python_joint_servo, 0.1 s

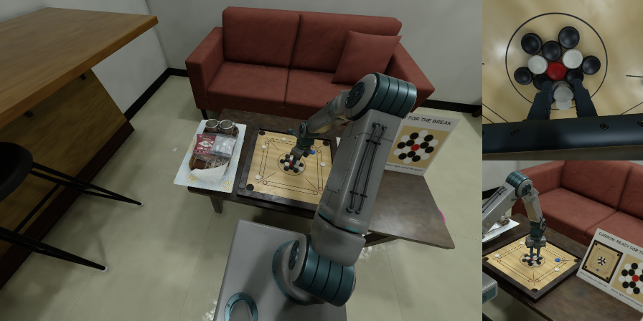R joints 10 48 13 104 -20 31 -39, 566 1 535, -1 -1 -100, 82 -57 0, 27. Torso joints 264. Base. Camera -6 167 1265, 56 13 -82, 23 -97 0
arm.servo_j([0.173, 0.836, 0.233, 1.812, -0.350, 0.540, -0.674])
arm.gripper.move(0.027)
torso.move(0.264)
base.move(0.000, 0.000, 0.000)

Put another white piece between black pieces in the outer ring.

arm.servo_j([0.093, 0.886, 0.253, 1.714, -0.348, 0.590, -0.655])
arm.gripper.move(0.022)
